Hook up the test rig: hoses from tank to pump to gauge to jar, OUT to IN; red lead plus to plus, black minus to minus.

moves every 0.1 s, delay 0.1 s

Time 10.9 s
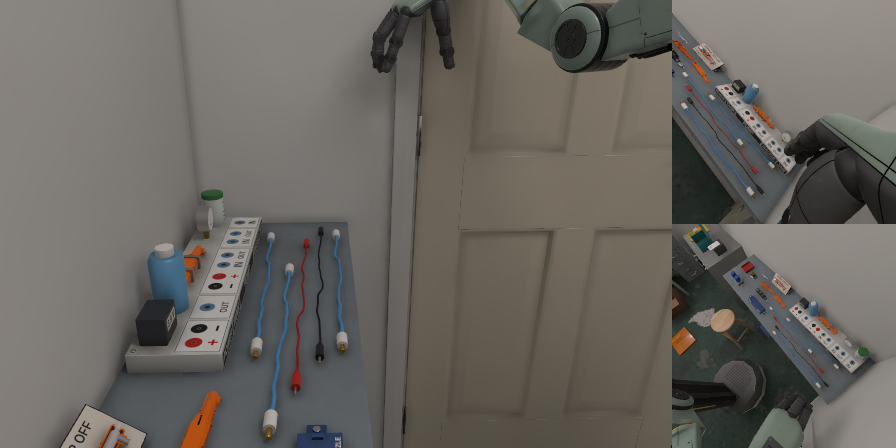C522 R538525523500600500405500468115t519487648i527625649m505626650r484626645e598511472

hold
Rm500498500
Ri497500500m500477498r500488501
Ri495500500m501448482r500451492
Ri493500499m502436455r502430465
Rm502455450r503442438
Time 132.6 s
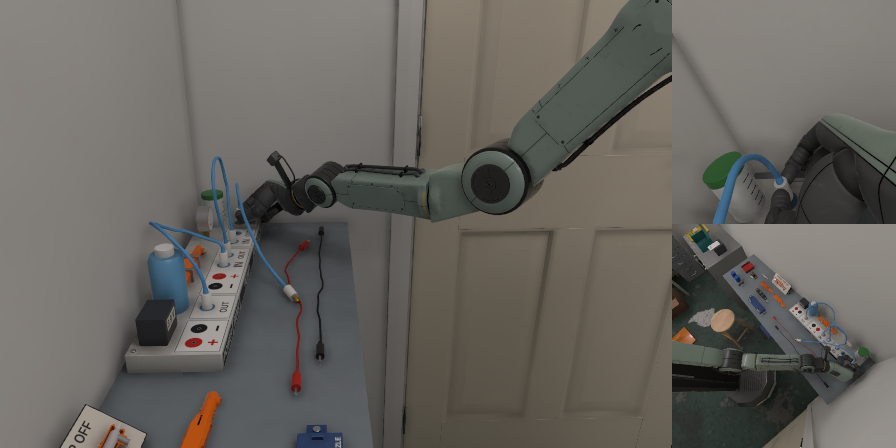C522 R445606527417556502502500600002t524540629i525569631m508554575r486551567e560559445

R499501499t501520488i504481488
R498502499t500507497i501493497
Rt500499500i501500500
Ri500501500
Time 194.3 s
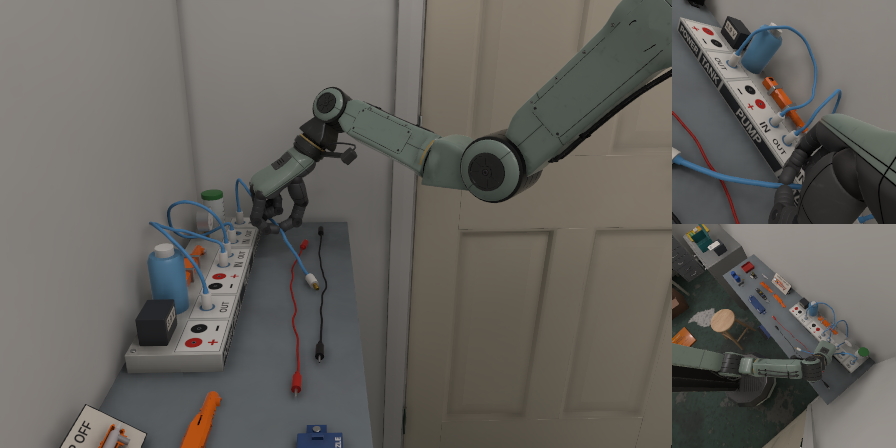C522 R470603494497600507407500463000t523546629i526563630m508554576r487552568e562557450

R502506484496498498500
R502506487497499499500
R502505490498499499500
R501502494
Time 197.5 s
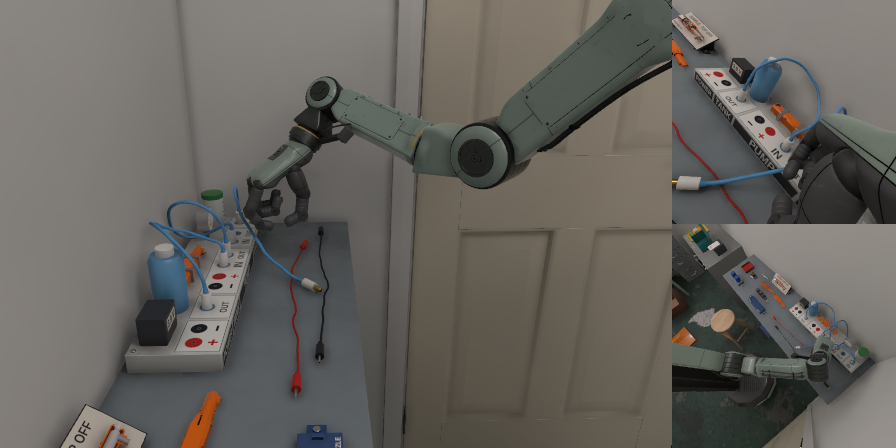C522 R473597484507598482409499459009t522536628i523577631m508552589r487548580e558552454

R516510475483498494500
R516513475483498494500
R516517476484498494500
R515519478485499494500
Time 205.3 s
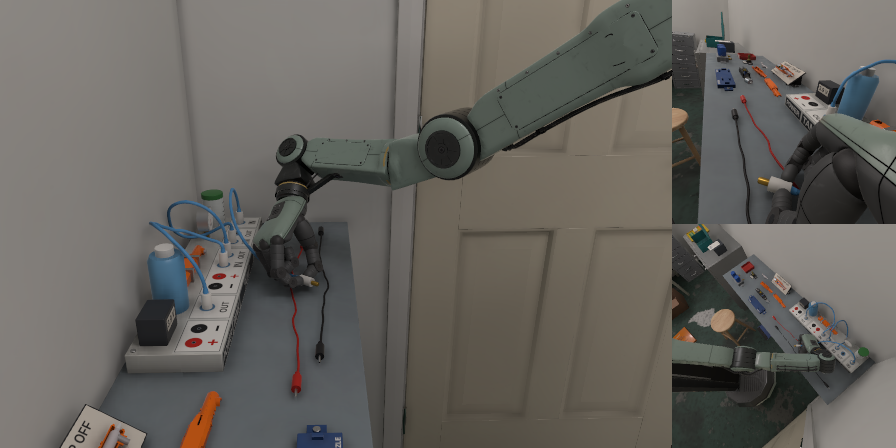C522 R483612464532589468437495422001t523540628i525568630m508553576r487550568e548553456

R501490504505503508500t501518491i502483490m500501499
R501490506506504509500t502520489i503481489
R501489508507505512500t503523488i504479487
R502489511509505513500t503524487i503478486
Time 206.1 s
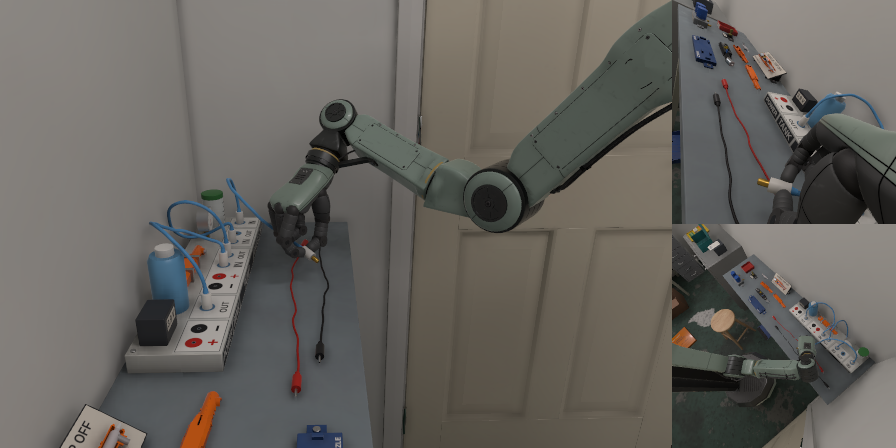C522 R483603473495599490430489429001t522540629i524568631m508554575r487552567e566570447

R502495518511505514500t502518491i503484491
R503496518512504514500t502514493i502486493
R503496519513504513500
R501495520513504513500t501512494i499489494
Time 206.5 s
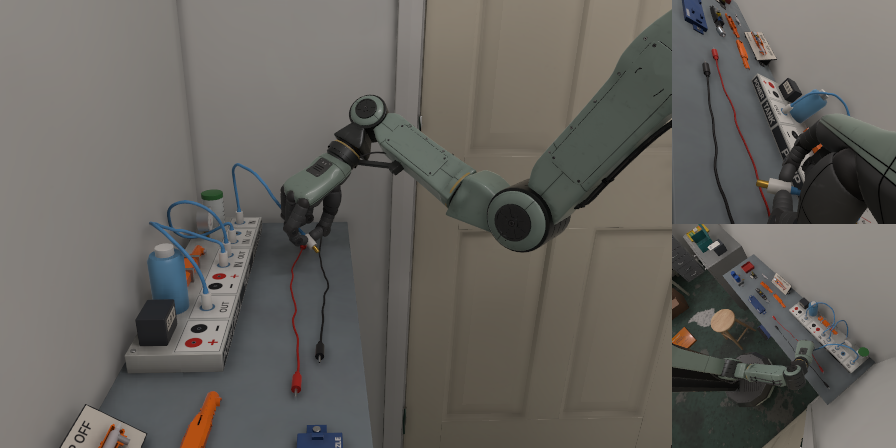C522 R484601482474596509428486432001t522540629i530567631m508554575r487552567e575576443

R499494520513504512500t502513494
R497494521513505512500t503515493i497487493
R494493520514505512500t502513494i500489494
R491491518515505511500t503515492i503486492
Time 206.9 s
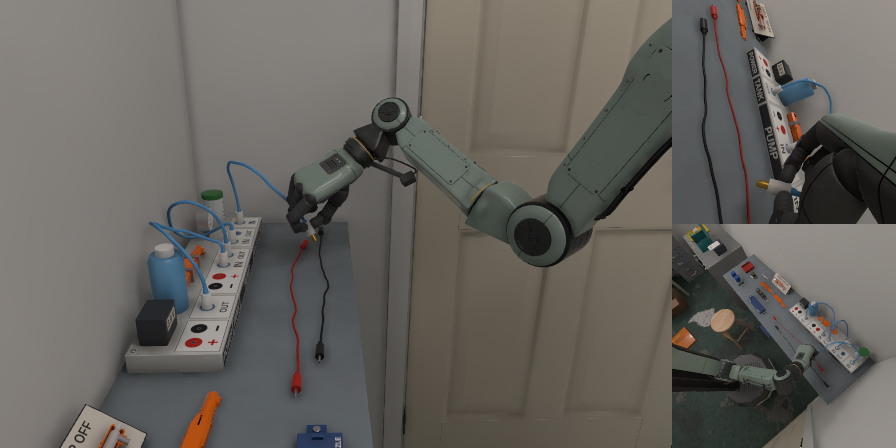C522 R482597493458586529426486435001t521540629i524567631m508554575r487552567e581579439

R487490516515506510500t503518491i503484491m500500501
R482490515515506510500t503520490i503482489
R478492514515507510500t504522488i502480487
R475494513515508509500t504524486i502478485
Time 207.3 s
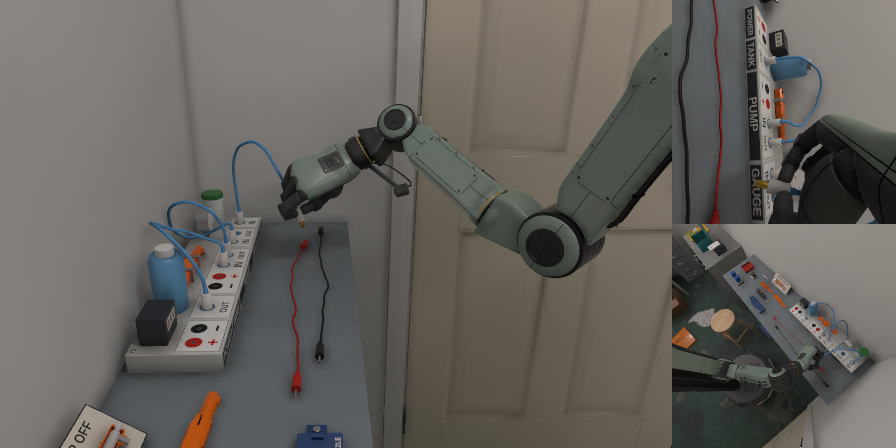C522 R475592501450570551422489438001t521540629i526567631m508554576r487552567e582581435

R473497512515509508500t504525486i504477485
R472503513514509508500
R473510514513509507500
R477514514510508505500
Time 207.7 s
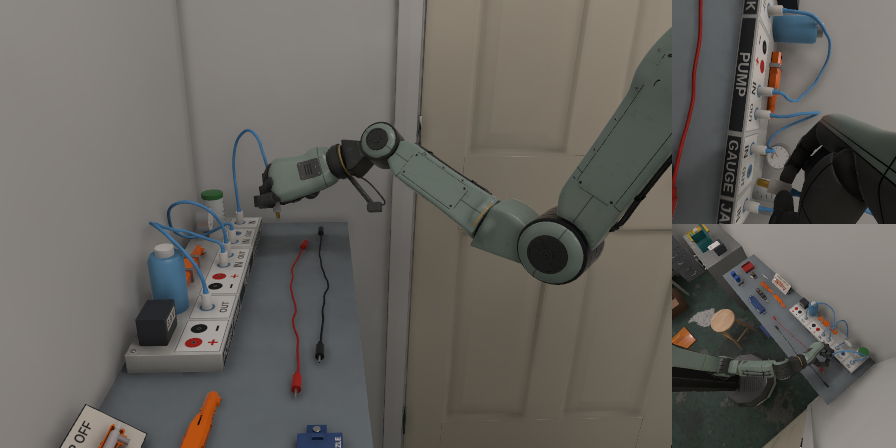C522 R463591508451551571415491447001t521541629i525567631m508554576r487552567e579581432

R484516511505504503500
R491514508
hold
R500502500500500500500t504523487i505478485
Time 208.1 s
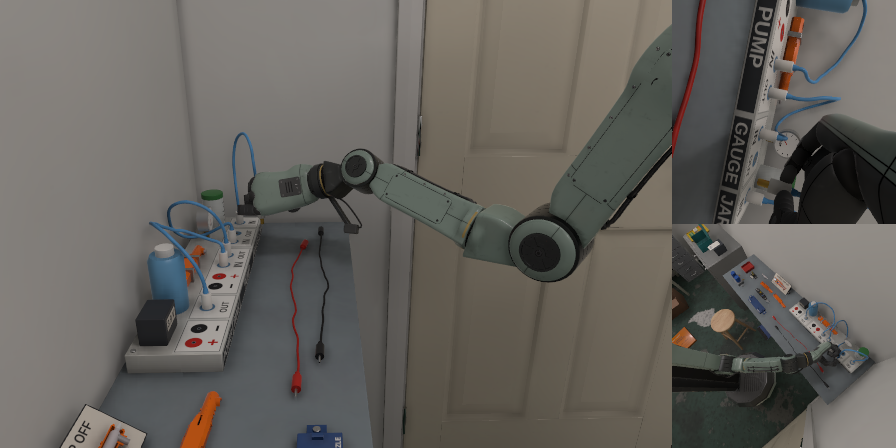C522 R457597513453544577413492451001t521541629i525567631m508554576r487552567e577580433

R500500499t503519490i504482488m500500499
Rt502515492i503485491m500501498r500501499
Rt502512494i503488493r500500499
R495500500
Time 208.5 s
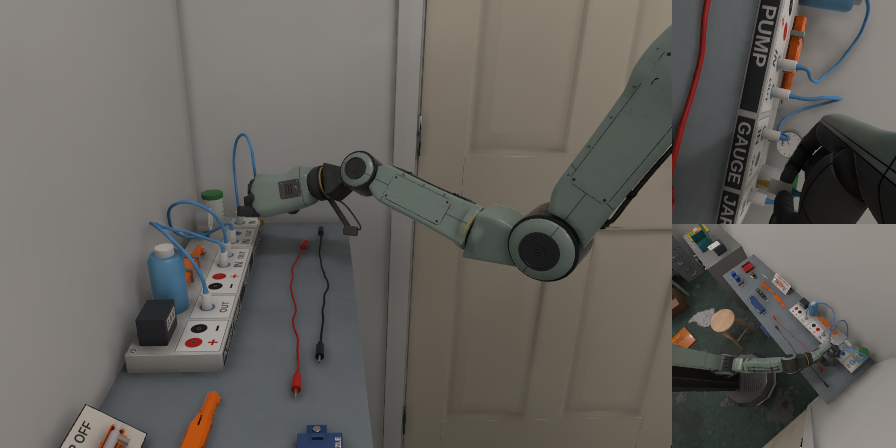C522 R457597513453544577413492451001t521540629i525567631m508555574r487553566e577580433

R484500499i501488493m500499501r500499501
R476500499
R473500499499500499500t503514493i501487493
R476502499t503517492i503485491
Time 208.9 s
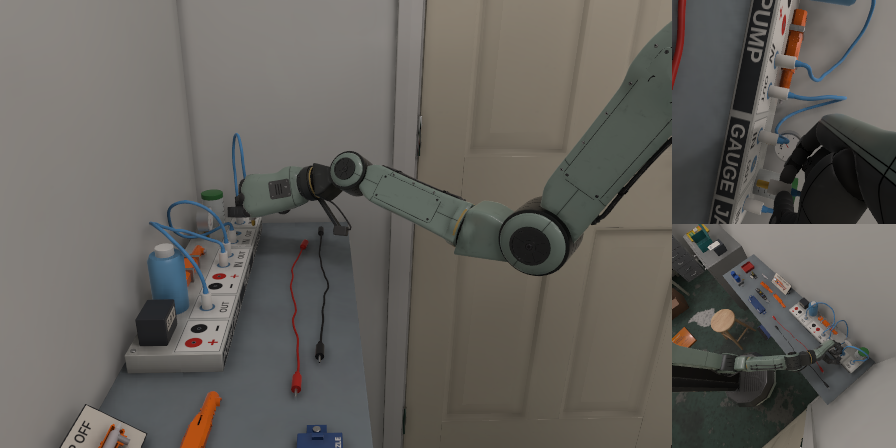C522 R450597513453544577413492452001t521540629i524567631m508554575r487552567e570577436

R483506499t503519491i503483490
R491507499t503521489i501481488
R496503499500499500500
Rt503517492i502485491m500501499r500501499
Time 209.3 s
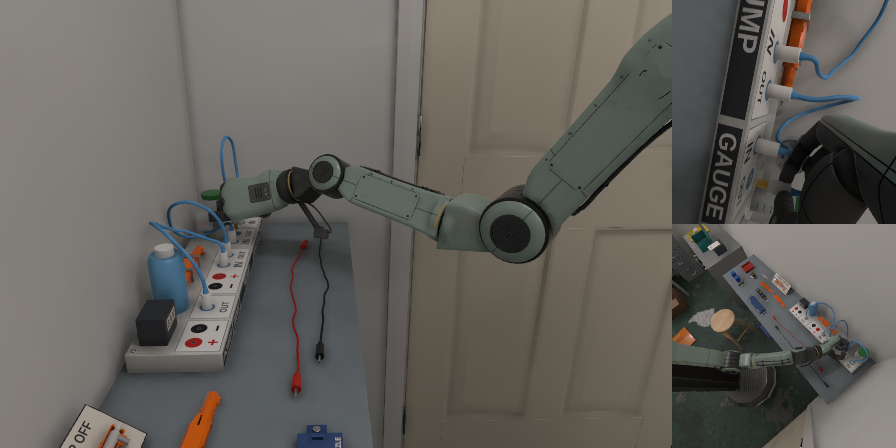C522 R443599512454545576413492451001t521540629i525567632m508554575r487552567e566574437

R501501500t503513494i502488493
hold
Rm500500501r500499500
hold
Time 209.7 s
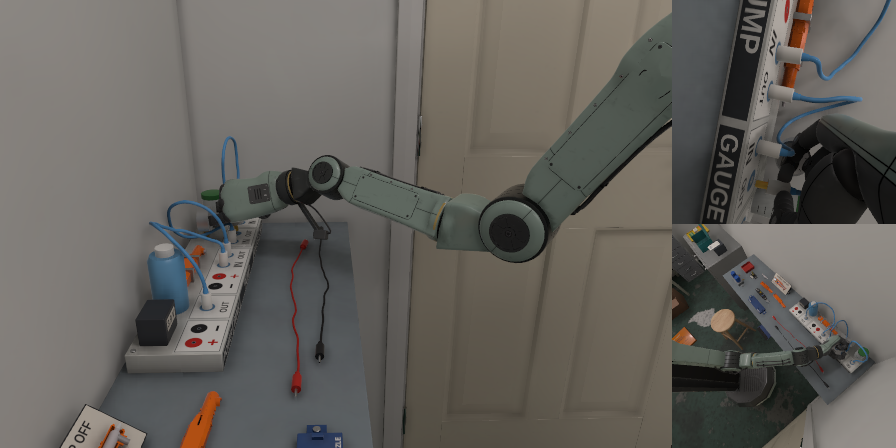C522 R443600512453545576413492451002t521540630i527567632m508555574r487553566e566574437

hold
hold
hold
R499500500501499504500
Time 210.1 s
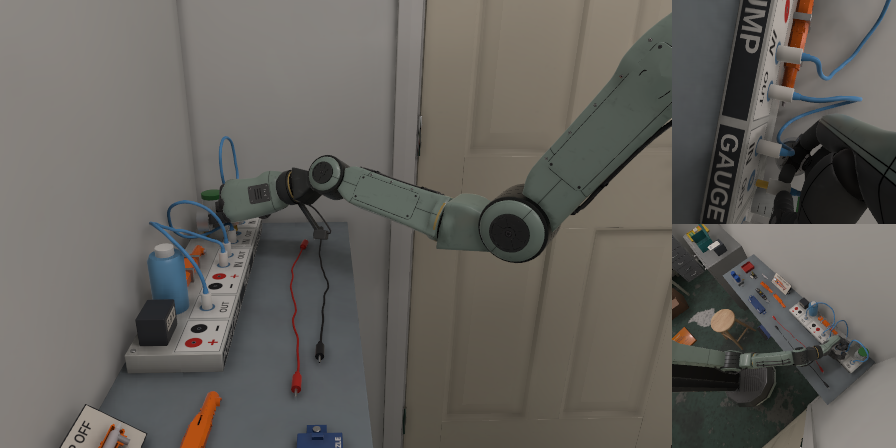C522 R443600512453545576413492451001t521540630i527567632m508555575r487552567e566574437

R499500500501499507500
R501501499502499508500t503514493i501486493m500499500r500500501
R502501499502499508500t503513493i501488493
R503502500501499505500t503514493i500487493
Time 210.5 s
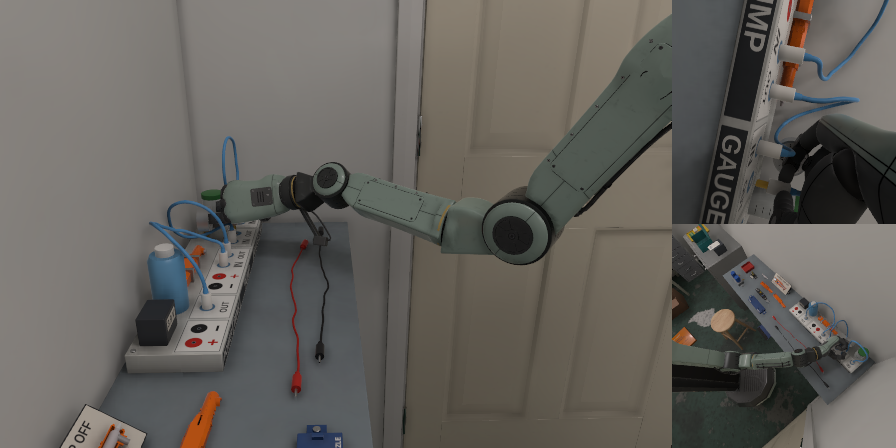C522 R443600512448538576415485449001t521540630i529567632m508554575r487552567e569576436

Rt502513493i497488493
hold
hold
hold
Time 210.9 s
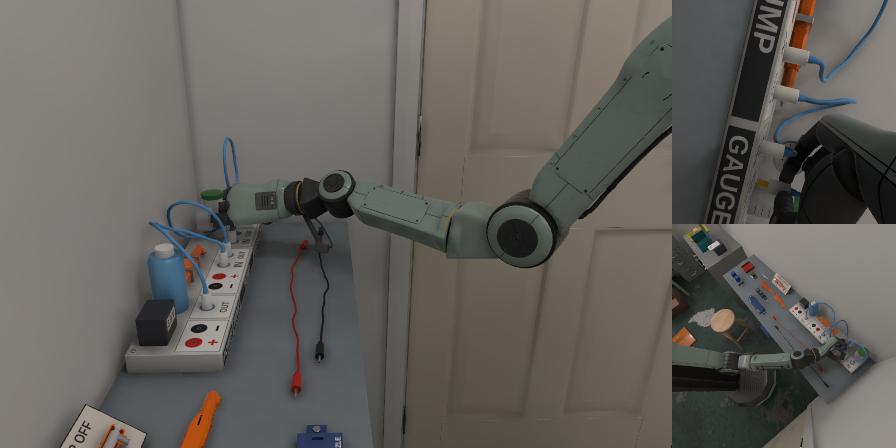C522 R444600512446536576416483449001t521540629i524567632m508554575r486552567e569576436

hold
hold
hold
hold
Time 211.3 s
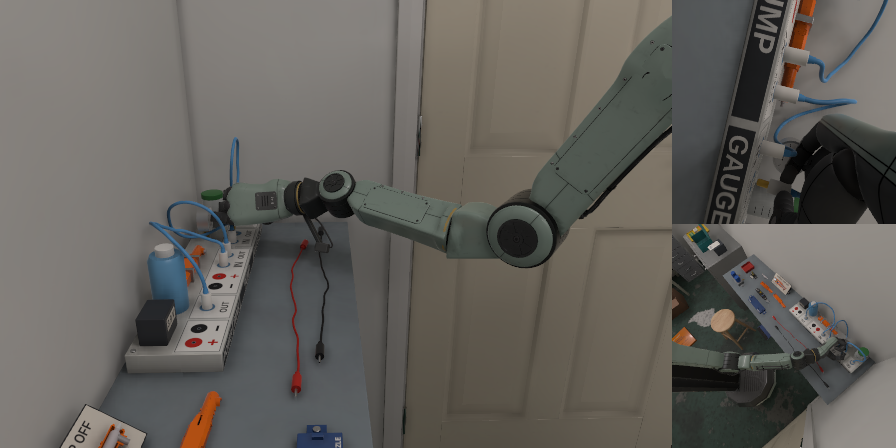C522 R444600512446536576416483449001t521540629i524567632m508554575r486552567e569576436

R502499501500497499500
R504498501500493497500
R504498501499492497500
R503499500499492497500
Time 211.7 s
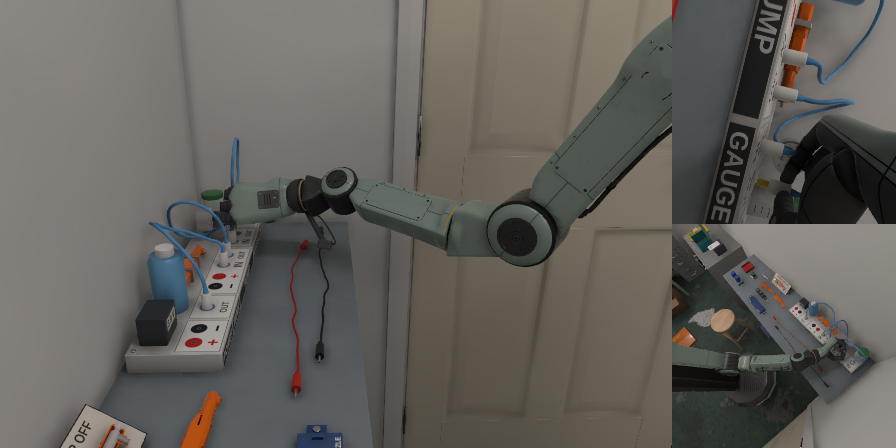C522 R445599512442538572419485443001t521540629i524567632m508554575r486552567e570576438

R502500500
hold
hold
hold
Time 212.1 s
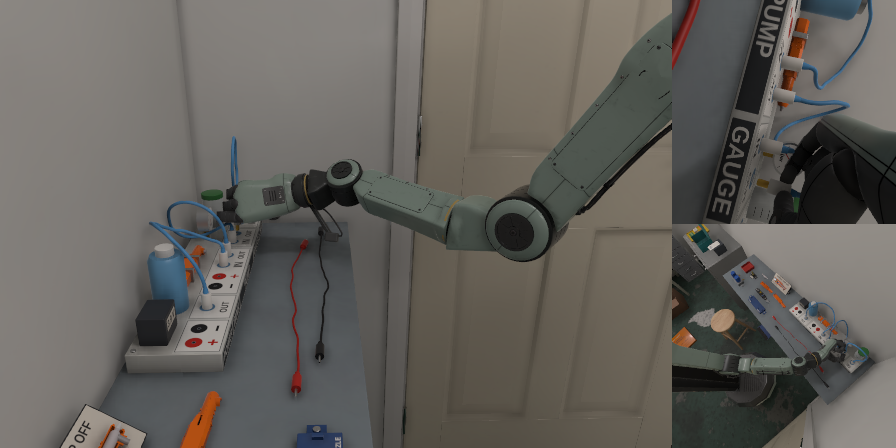C522 R445599512439540569422486439001t521540629i524567632m508554575r486552567e570575439

R496501499501499497500
R493502499502499495500
R495502499502500497500t503515493i503487492
R499503499t503513494i503488493
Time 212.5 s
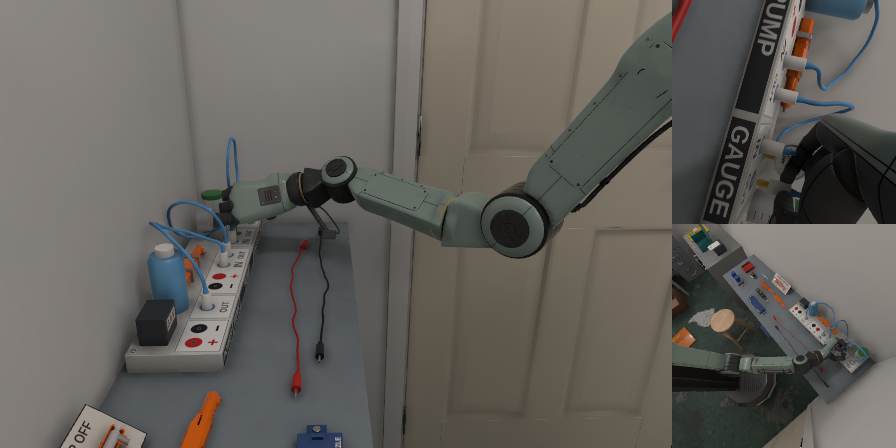C522 R443600512441541569422491438001t521540629i525567632m508554575r486552567e568574440

hold
hold
Rt502515493i500487492
Rt502517492i500485491
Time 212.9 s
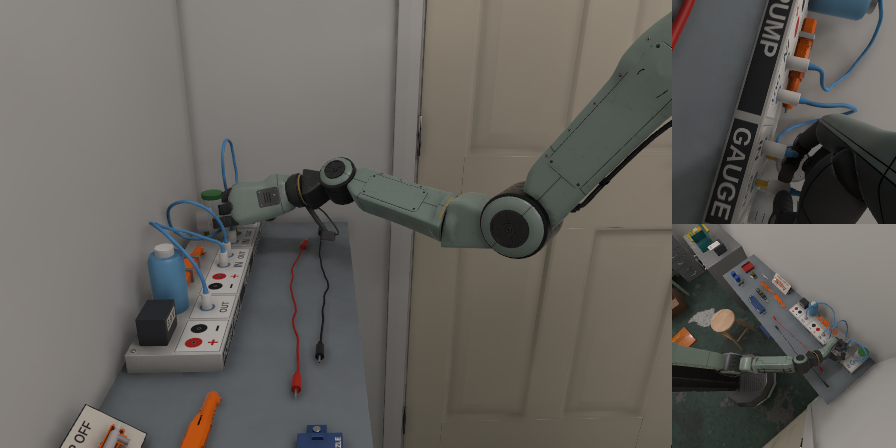C522 R443600512441541569422491438001t521540630i526567632m508554575r486552567e568574440

Rt503519490i502482489
Rt503515493i502486492r500500499
Ri500487492
hold
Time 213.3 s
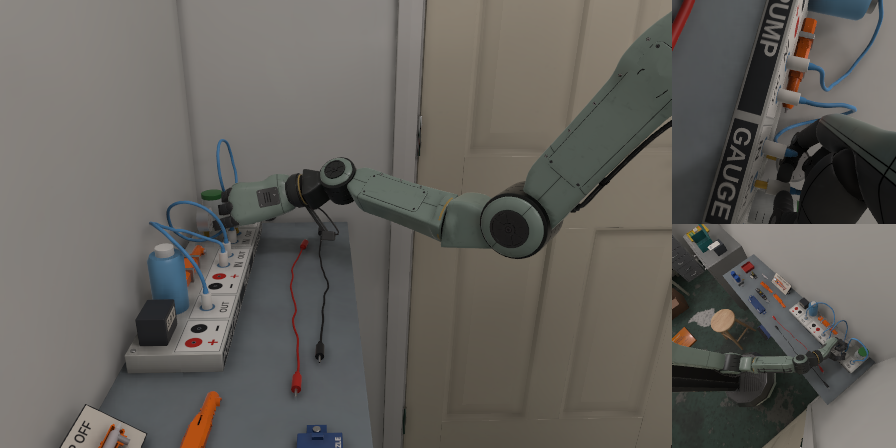C522 R443600512441541570422491438000t520540630i532566631m508554575r487552567e568574440

Rt504517491i495487492
Rt504519490i499483490r500500501
Rt504521488i501481487
Rt504518491i501483490r500501500
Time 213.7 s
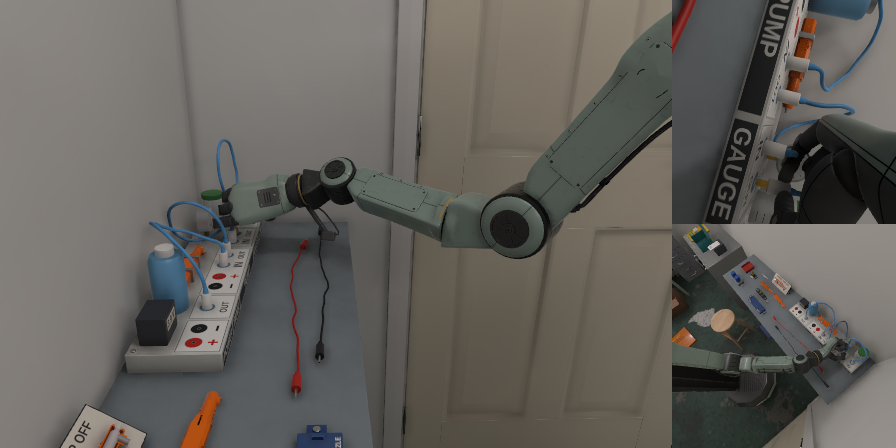C522 R443600512441541569422491438001t520541630i526567632m508554575r487552567e568574440

Rt503513494i500487493m500501499
hold
Rm500500501r500499500
hold
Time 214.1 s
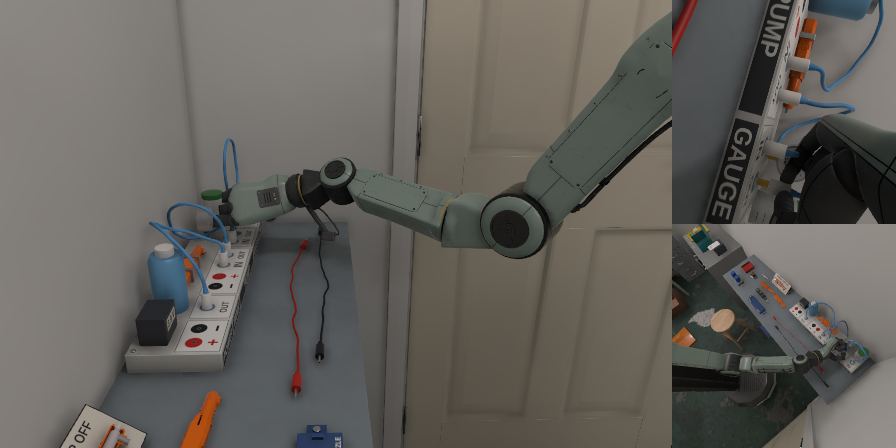C522 R443601512441541569422491438001t521541630i524567632m508555575r487552567e568574440

hold
hold
hold
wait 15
R500500500499500498500
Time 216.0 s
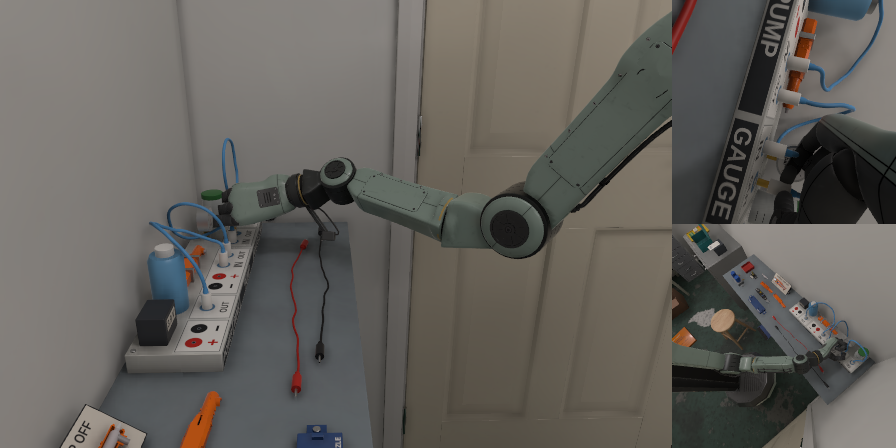C522 R443600512441541569422491438001t521540630i524567632m508554576r486552567e568574440

R500500500499500496500
R499499500498499495500
R499499500498499495500
R500499501499500496500
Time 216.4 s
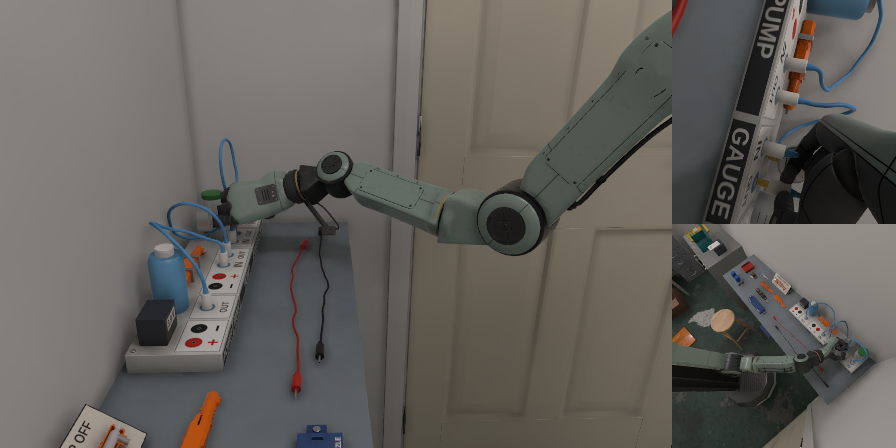C522 R443601512443546568422495438001t521540630i524567632m508554576r486552567e566573441

R500500500499500497500
hold
hold
hold
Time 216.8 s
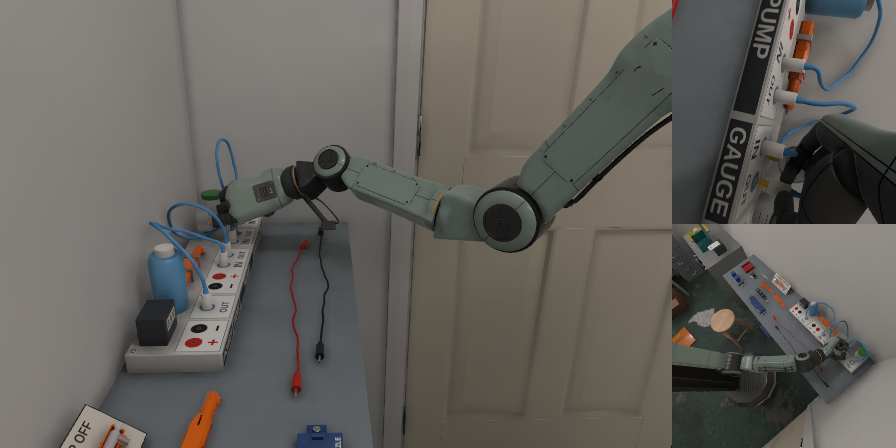C522 R443601512444548568422497438001t521540630i524567632m508554576r486552567e565572441

hold
R501501501
R501502501
R500503500
R500503500
R500503500
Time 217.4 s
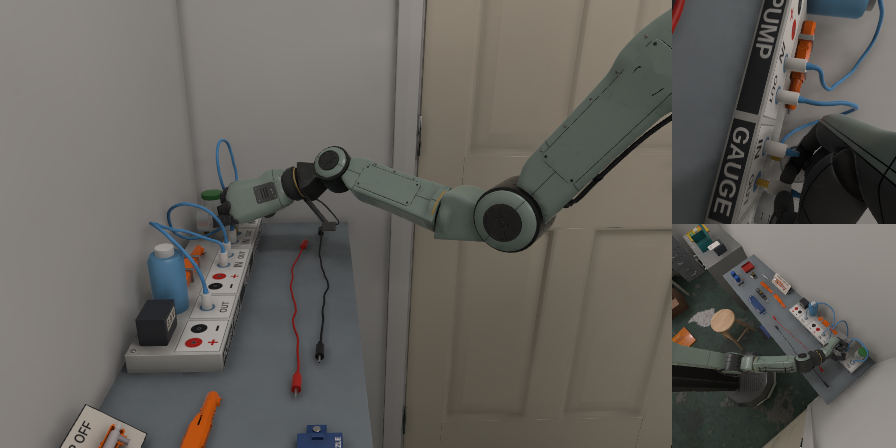C522 R443602512444548568422497438001t520540630i524567632m508554576r486552567e566572442

R500504500t503514493i503486492
R500505500t504517491i504484490
R500506500t504519490i504482488
Rt504521489i504480487
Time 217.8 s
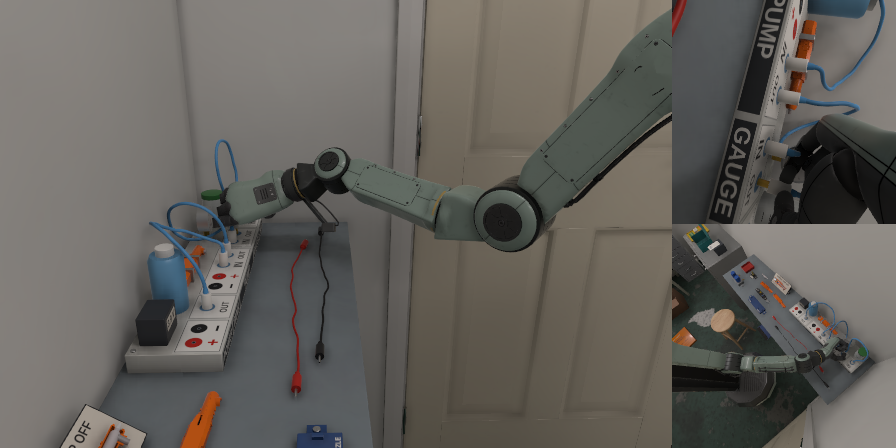C522 R443602512444548568422496438001t521541629i524568632m508554576r486552567e565572442

Rt505523487i505478485
Rt505525485i505476483
hold
hold
Rt505526484i505475482
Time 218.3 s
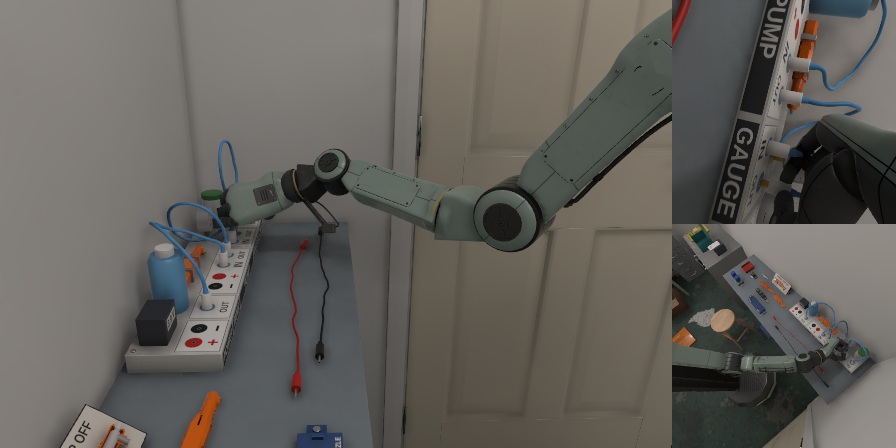C522 R443602512444548568422496438001t521541629i525568632m508554576r486552567e565572442

R501506499t505527484
R501507499i505474481
R500509500
R500510500
R501511499
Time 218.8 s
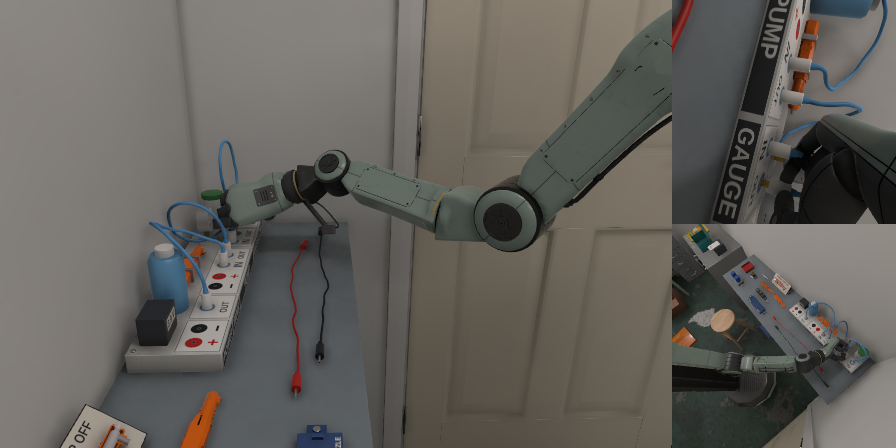C522 R443603512444548568422496438001t520541629i525568632m508554576r486552567e565572442

hold
R500509500
hold
hold
R500505500
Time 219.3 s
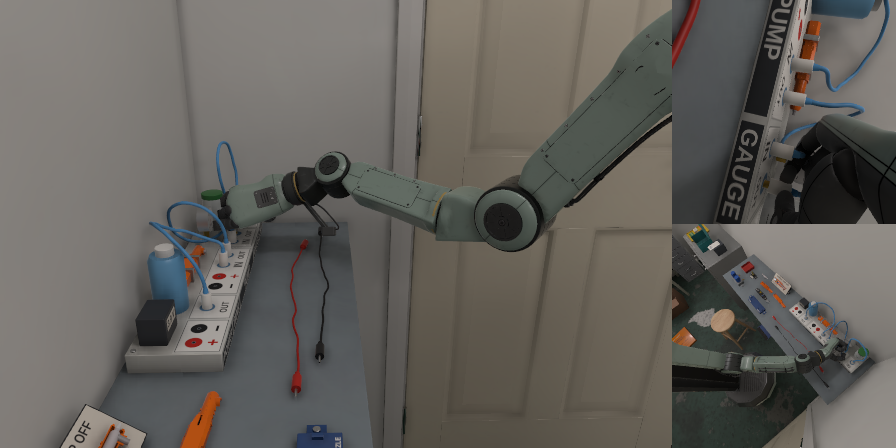C522 R443603512444548568422496438001t520541629i525568632m508554576r486552567e565572442

R500502500t505526484i505475482
R500501500t505520489i504482487m500499503r500499503
Rt503507496i501496495m500500507r500497507
Rt502498499i499506498m500499512r500499509
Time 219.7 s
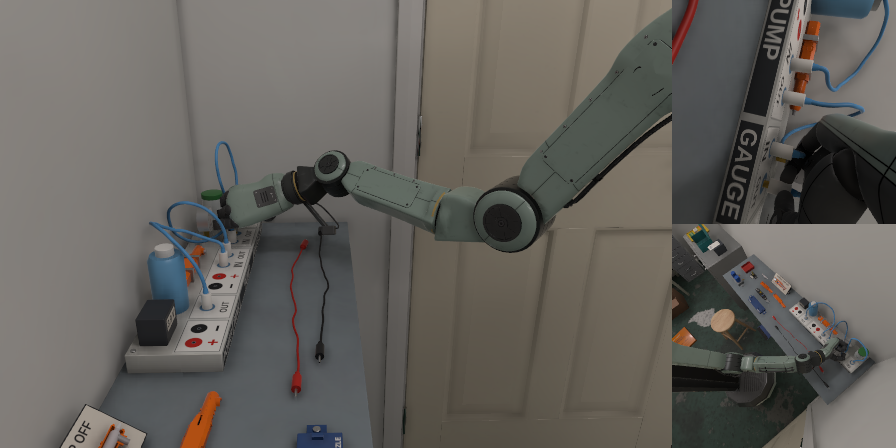C522 R443603512444548568422496438001t521541629i524568632m508553579r487550570e565572442

Rt501496500i499508499r500500508
Rt501496500i499507500r500499506
Ri499505500m500500502
hold
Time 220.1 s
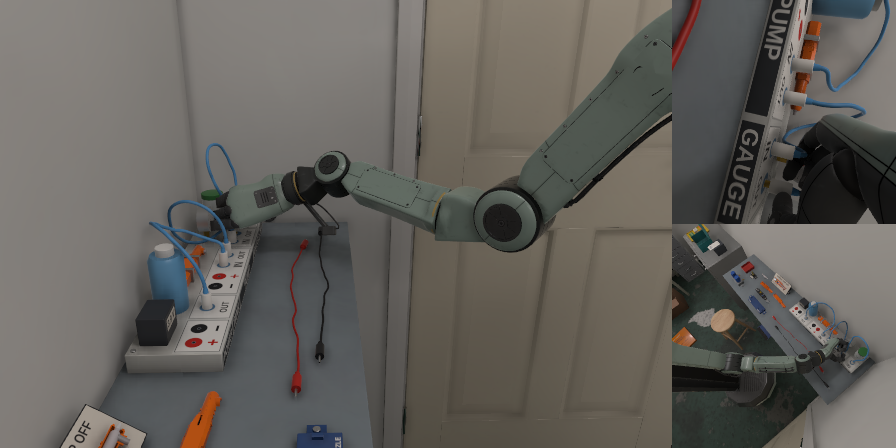C522 R443604512444548567422497438008t522537628i523576630m508553589r487548579e566572442

R500499500
R500495501501500499500
R499491501i500499500
R498489501501500499500
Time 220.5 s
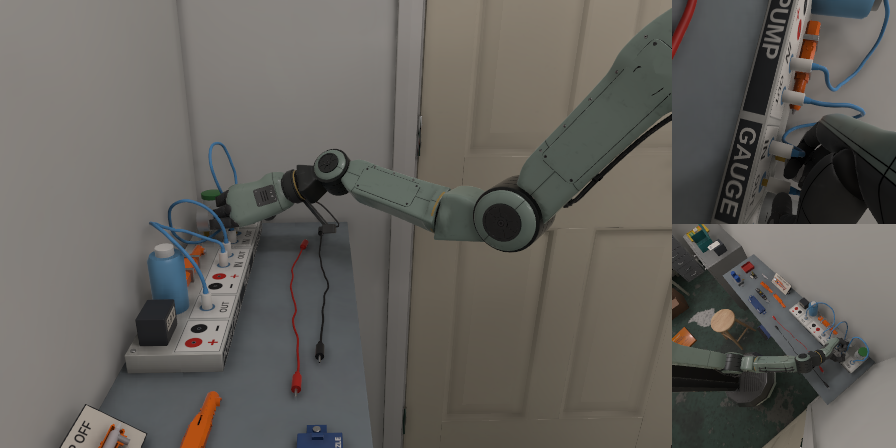C522 R443602512445548568422498438009t522537628i523578630m508553589r487548579e565572442

R499490502502500498500t500501500i500498500
R499494501
hold
R500500500
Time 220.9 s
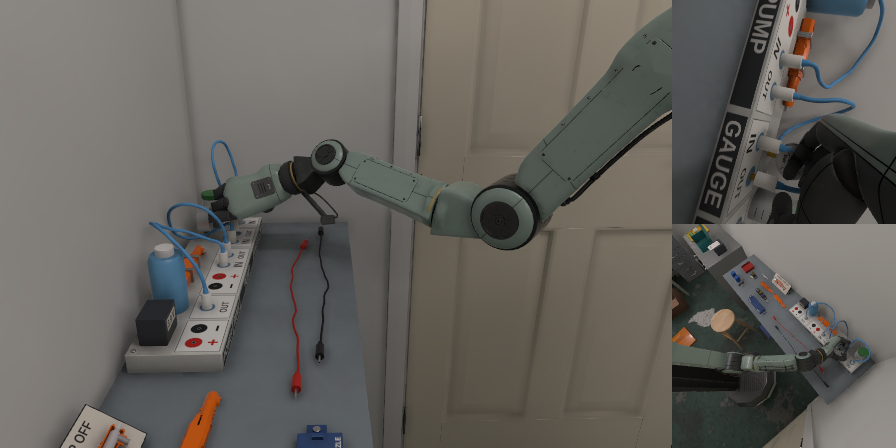C522 R443599513445548569422500438007t522538628i524576630m508553589r487548579e564572442

Ri500499500
Rt500503500i501495500
hold
Rt500503500i500495500
Rt500503500i500495500
Ri500495500
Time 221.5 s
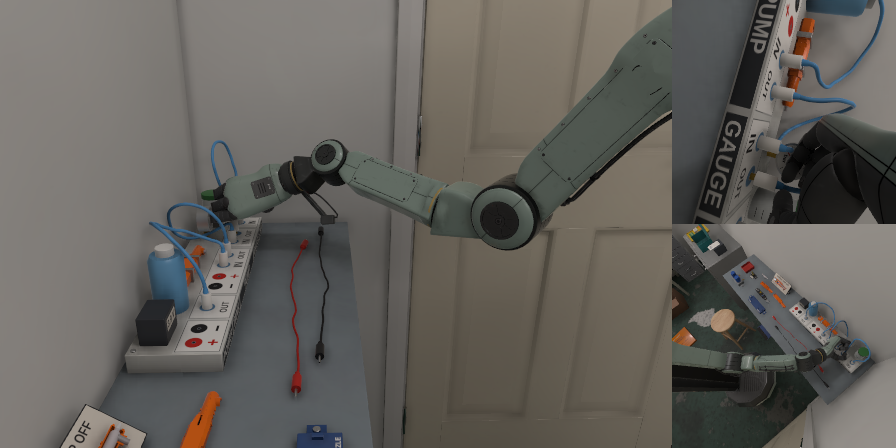C522 R443599513445548569422500438001t522541628i524570630m508553589r487548579e564572442

Rt500503500i501495500
Rt500504500i501495500
Rt500504500i501495500
Rt500504500i499500500
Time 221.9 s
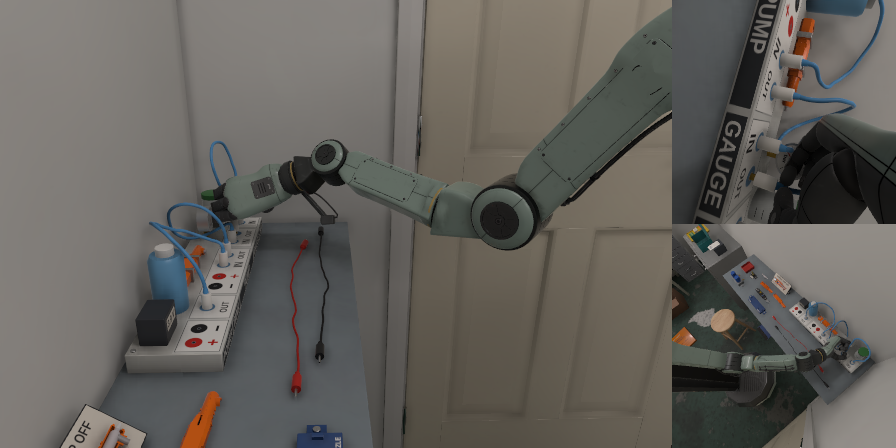C522 R443599513445548569422500438000t522544629i525565631m508553589r487548579e564572442

Rt501509495i501491495m500500499r500500499
Rt502516491i503484490m500500496r500500497
Rt502512493i503487492r500500496
R500502500t501510495i502490495m500500496
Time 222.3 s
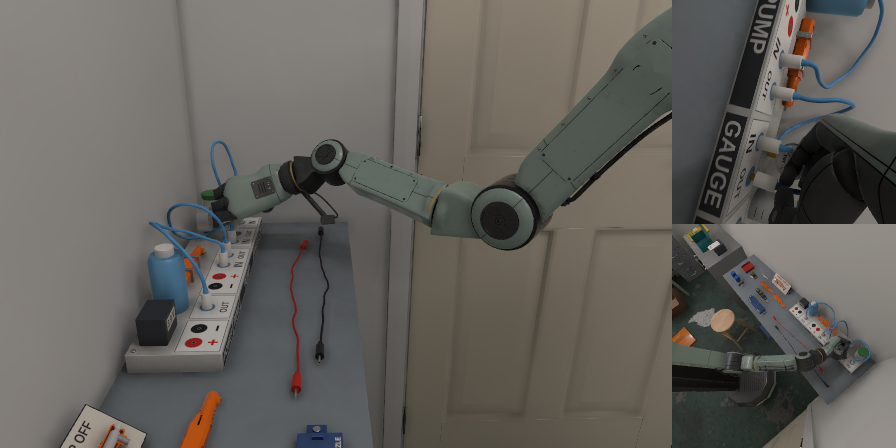C522 R443599513445548569422500438000t522545629i525564631m508553587r487548577e564572442

R500505500t501511494i502489494m500500496r500500497
R500508500m500500496r500500497
R500511500t502512493m500500496r500500497
R500514500i503488493r500501497
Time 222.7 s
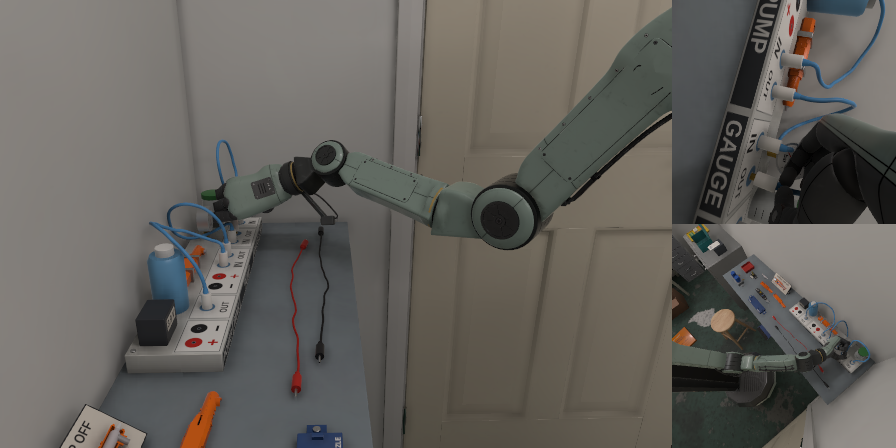C522 R443599513445547569422500438000t522545629i525564631m508553582r487548573e564572442

R500516499t502513493i503487493
R500519499t502514493i503487493r500502499
R500521499i503486492
R501523499t502515492
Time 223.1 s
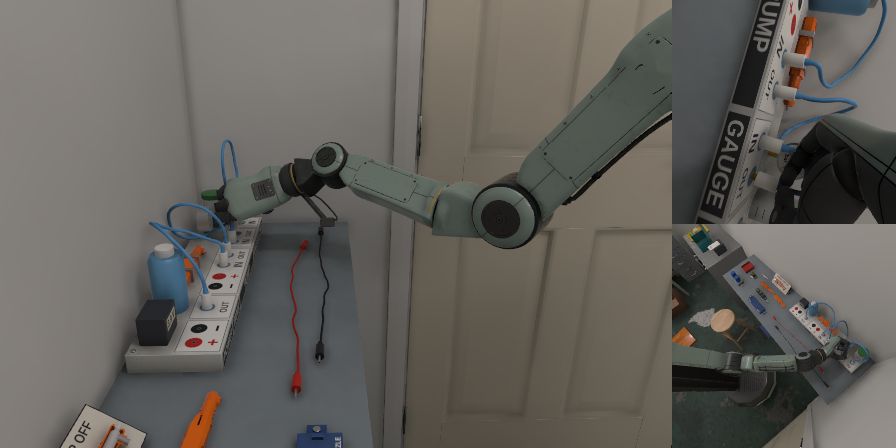C522 R443599513445547569422499438000t522545629i525564631m508553580r487550571e564571442

R501524499i503485491
hold
R501524499t503516491
Rt503517491i503484490r500500499
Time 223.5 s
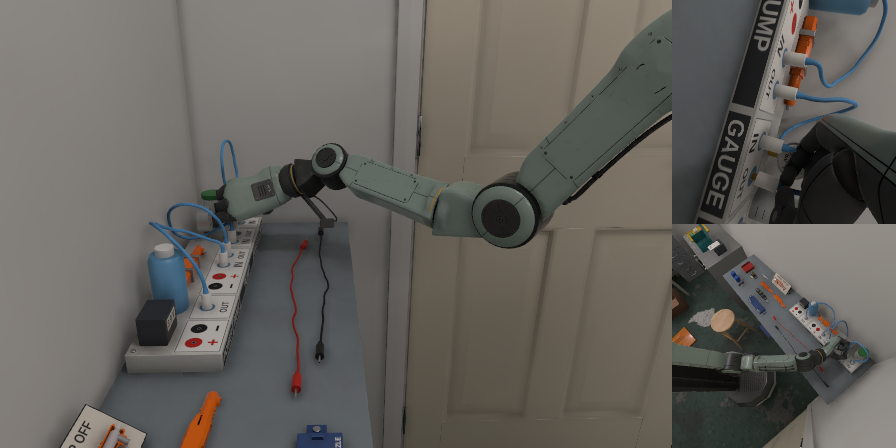C522 R443600513445546569422499438000t522545629i525564630m508553580r487551571e564571442

hold
Rt503518490i504483489m500501499
R502524499
Rt503519490i504482489m500500499r500500499
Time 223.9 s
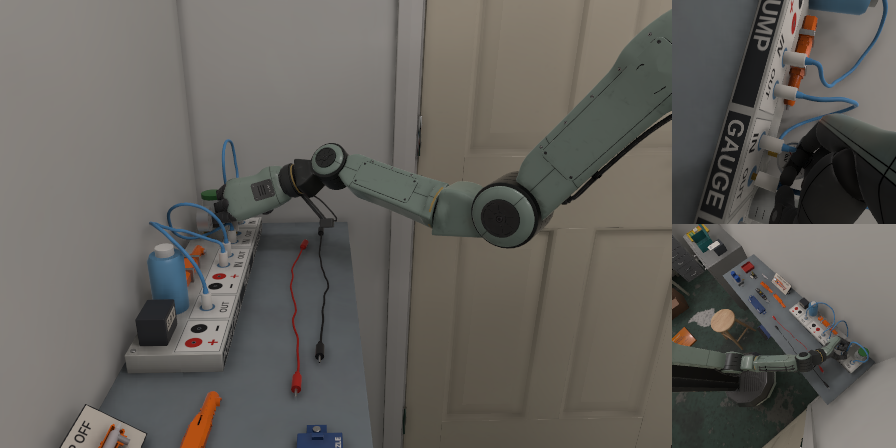C522 R443600513445547569422499438000t522545628i525565630m508554579r487550570e564571442

R502526499
R502528499t503520489i504481488m500500499
R502529499
R502531499t504520488i505479487m500500499r500501499
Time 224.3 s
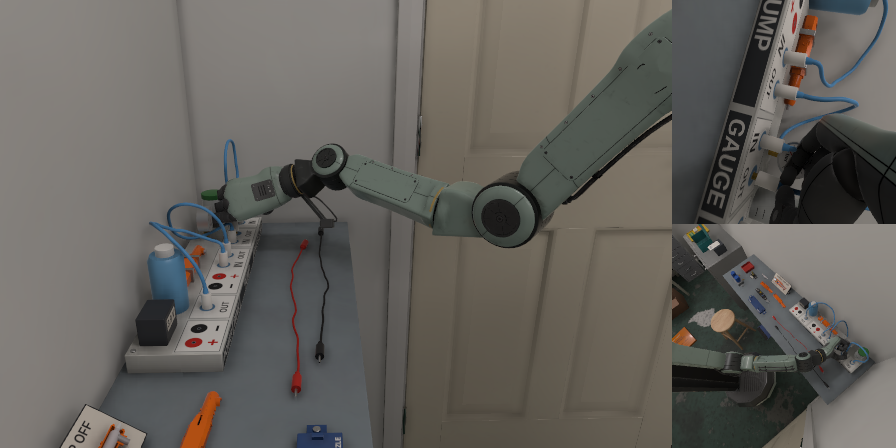C522 R443600513445546569422499438000t522546628i525565630m508553578r487550569e564571443

hold
Rt504521487i505479486m500500499
hold
hold
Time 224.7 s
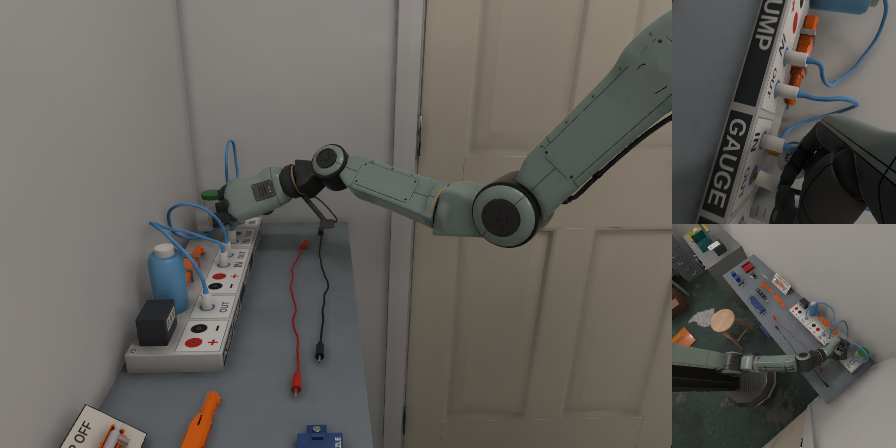C522 R443600513445546569421499438000t522546628i525565630m508553577r487551568e564571443

hold
R502514498
R502501498t504522487i505478486m500501499r500500499
R500498500t503515491i503486491m500500502r500499502
Rt501502497i500500497m500500505r500498507
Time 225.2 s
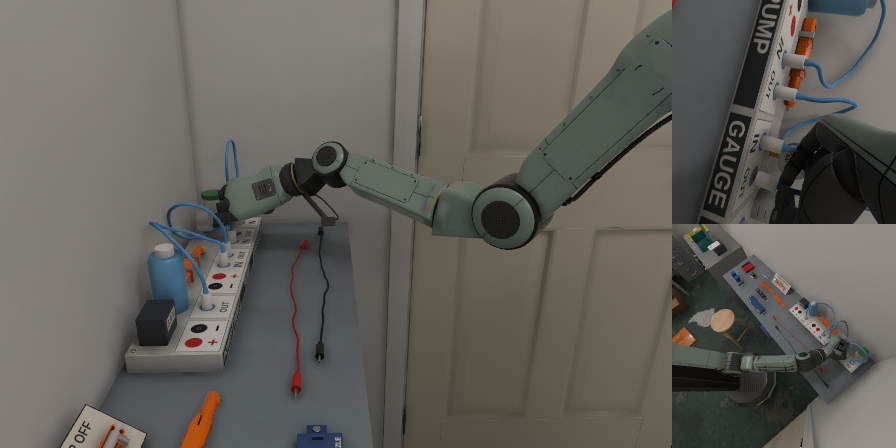C522 R443600513446549568422500438000t522546628i525564630m508554576r487551568e565572442

Rt501493500i499510500m500497509r500498507
Rt500492501i498511501m499499510r500499507
Rt500491501i499510501r500499506
Rt500496501i500504501m500500503
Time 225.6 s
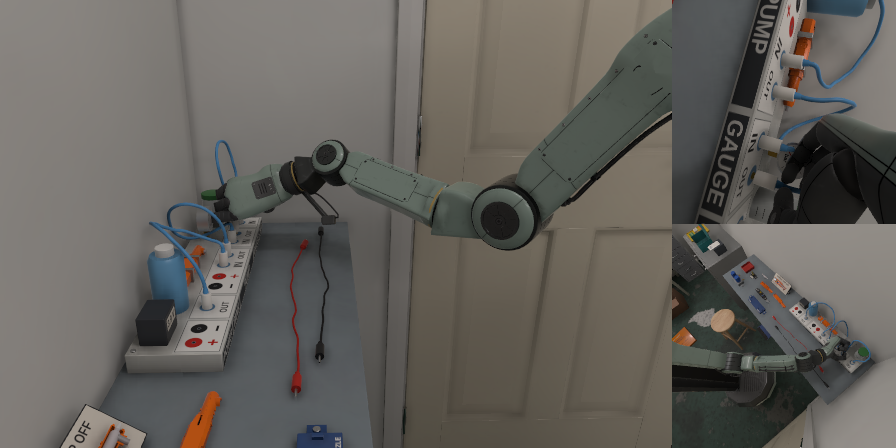C522 R443599513445548569422500438004t522539628i524574630m508552587r487549577e565572442

Rt500499500i500501500m500500502
Rt500501500i500499500
R500500498
R500499497t500502500i500498500
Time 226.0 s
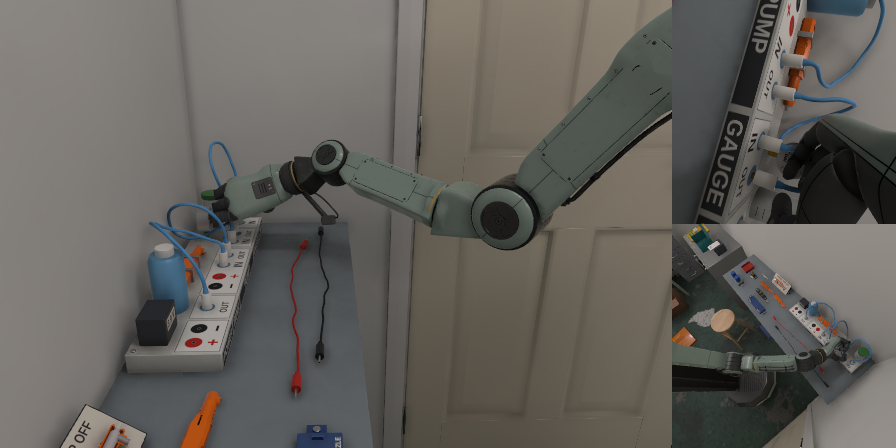C522 R443599513445548569422500438008t522537629i524576631m508552590r487548580e565572442

Rt500504500i500495500
hold
Ri501495500
Rt500502500i501495500
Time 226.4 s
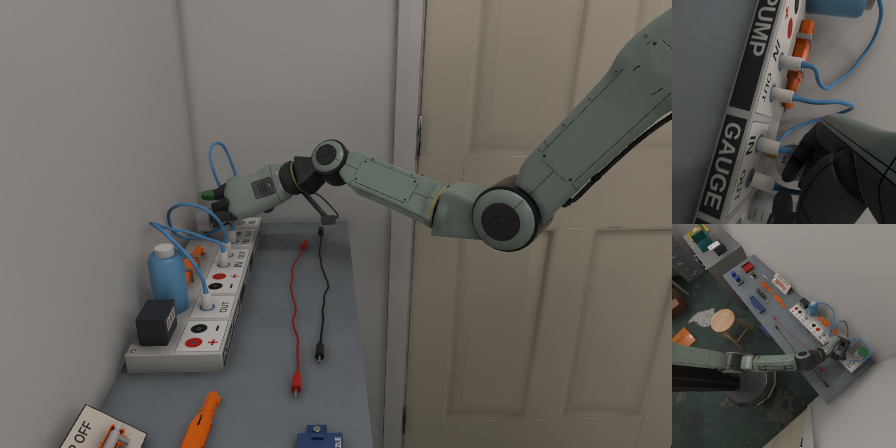C522 R443599512445548569422500438002t522541629i524572631m508552590r487548580e565572442

Rt500502500i501495500
Rt500503500i500495500
Rt500504500i500495500
Rt500504500i500495500
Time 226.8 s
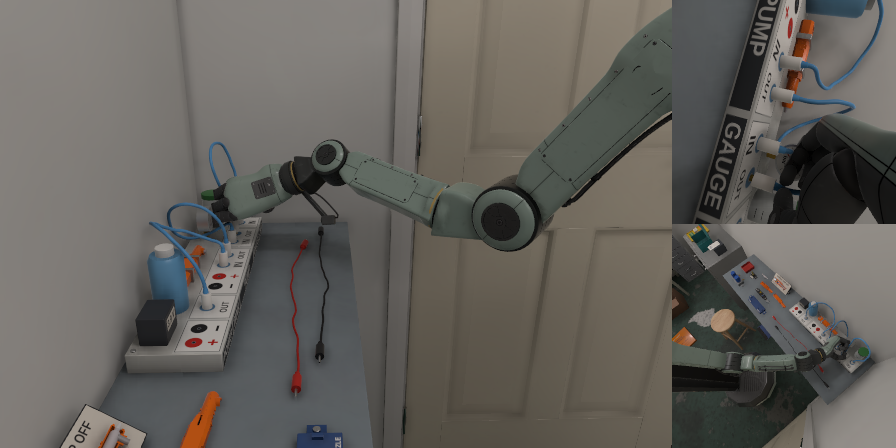C522 R443599512445548569422500438000t522543629i525566631m508552590r487548580e565572442

Rt500505500i501495499
Rt500506499i500499499
Rt500505497i501495497m500500499r500500499
Ri501494497m500500497r500500498
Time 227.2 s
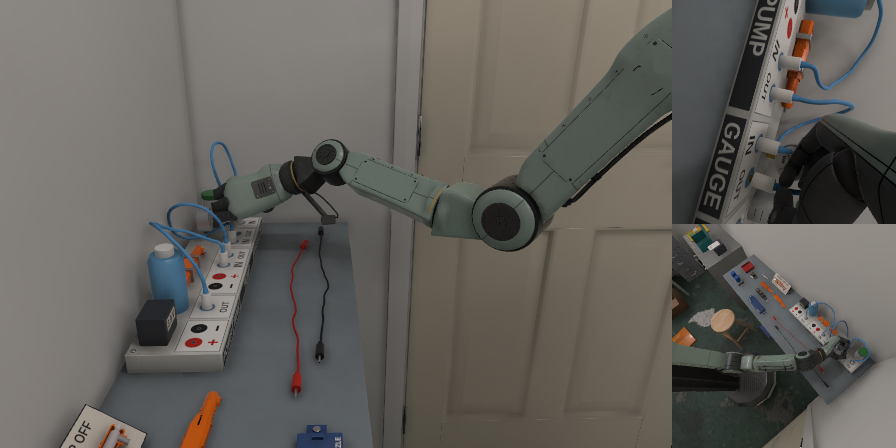C522 R443599512445548569422500438000t522545630i525565632m508552590r487548580e565572442

R499503501i501493497r500500497
R499505502m500500497r500500497
R499508501t500505497m500500497r500501497
R500511501
